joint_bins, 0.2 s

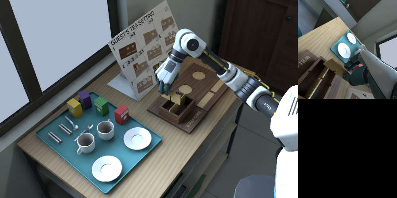R joints 48 56 95 90 -102 -55, 515 -421 139, 14 -4 -99, 32 95 0, 0, tips 15 40 124, 24 54 125, 6 54 125, -10 42 56, -22 42 51. Torso joints 178. Base. Camera 307 479 1061, 21 -66 -72, -96 -29 -1

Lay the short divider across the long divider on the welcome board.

128 127 128 127 127 128 0 128 128 128 128 128 128 128 128 128 128 128 128 128 128 128 128 122 129 120
